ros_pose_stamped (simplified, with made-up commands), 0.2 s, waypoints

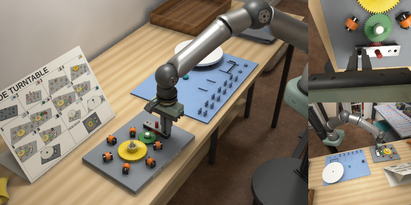R 691 -92 58, 0 0 -100, 40 -92 0, 8. Base. Camera 1254 827 1003, -39 -69 -61, -87 50 -1
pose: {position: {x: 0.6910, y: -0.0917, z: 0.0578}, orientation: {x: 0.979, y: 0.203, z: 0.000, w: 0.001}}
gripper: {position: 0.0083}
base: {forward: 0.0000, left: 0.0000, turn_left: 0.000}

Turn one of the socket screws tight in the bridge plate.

pose: {position: {x: 0.6904, y: -0.0911, z: 0.0582}, orientation: {x: 0.979, y: 0.204, z: -0.001, w: 0.000}}
gripper: {position: 0.0173}
base: {forward: -0.0004, left: -0.0003, turn_left: 0.000}
